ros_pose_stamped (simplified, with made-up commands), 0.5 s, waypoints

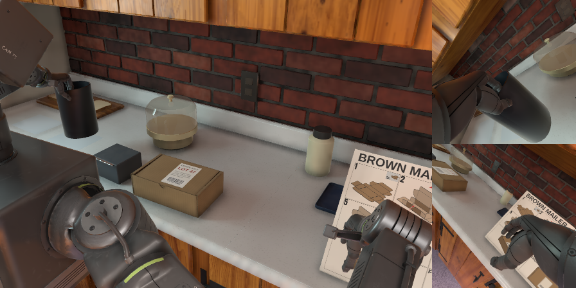R 356 -487 1089, 10 19 -98, 98 17 14, 50, tips 12 8 104, 18 71 105, 3 71 105, -11 71 102, -23 73 92. L 605 471 1149, 34 4 -94, -92 -16 -34, 0, tips 15 -34 103, 17 -45 105, 5 -41 105, -10 -39 101, -24 -53 91. Base. Camera -226 -523 1589, 79 42 -46, 47 -88 0
right_pose: {position: {x: 0.3559, y: -0.4874, z: 1.0890}, orientation: {x: -0.634, y: -0.765, z: -0.107, w: 0.023}}
right_gripper: {position: 0.0501}
right_thumb: {thumb_x: 0.0121, thumb_y: 0.0080, thumb_z: 0.1041}
right_index: {index_x: 0.0182, index_y: 0.0708, index_z: 0.1051}
right_middle: {middle_x: 0.0034, middle_y: 0.0706, middle_z: 0.1049}
right_ring: {ring_x: -0.0107, ring_y: 0.0706, ring_z: 0.1024}
right_little: {little_x: -0.0231, little_y: 0.0727, little_z: 0.0915}
left_pose: {position: {x: 0.6049, y: 0.4707, z: 1.1488}, orientation: {x: -0.754, y: 0.634, z: -0.120, w: 0.127}}
left_gripper: {position: 0.0000}
left_thumb: {thumb_x: 0.0149, thumb_y: -0.0343, thumb_z: 0.1033}
left_index: {index_x: 0.0168, index_y: -0.0452, index_z: 0.1048}
left_middle: {middle_x: 0.0048, middle_y: -0.0410, middle_z: 0.1051}
left_ring: {ring_x: -0.0104, ring_y: -0.0392, ring_z: 0.1010}
left_little: {little_x: -0.0235, little_y: -0.0535, little_z: 0.0911}
base: {forward: 0.0000, left: 0.0000, turn_left: 0.000}

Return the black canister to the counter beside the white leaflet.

right_pose: {position: {x: 0.3557, y: -0.4875, z: 1.0890}, orientation: {x: -0.634, y: -0.766, z: -0.108, w: 0.023}}
right_gripper: {position: 0.0504}
right_thumb: {thumb_x: 0.0121, thumb_y: 0.0079, thumb_z: 0.1041}
right_index: {index_x: 0.0181, index_y: 0.0710, index_z: 0.1051}
right_middle: {middle_x: 0.0034, middle_y: 0.0705, middle_z: 0.1049}
right_ring: {ring_x: -0.0107, ring_y: 0.0708, ring_z: 0.1024}
right_little: {little_x: -0.0231, little_y: 0.0721, little_z: 0.0916}
left_pose: {position: {x: 0.6057, y: 0.4683, z: 1.1668}, orientation: {x: -0.754, y: 0.634, z: -0.118, w: 0.125}}
left_thumb: {thumb_x: 0.0176, thumb_y: -0.0677, thumb_z: 0.0821}
left_index: {index_x: 0.0163, index_y: -0.0242, index_z: 0.0936}
left_middle: {middle_x: 0.0040, middle_y: -0.0301, middle_z: 0.0987}
left_ring: {ring_x: -0.0097, ring_y: -0.0370, ring_z: 0.0999}
left_little: {little_x: -0.0229, little_y: -0.0541, little_z: 0.0910}
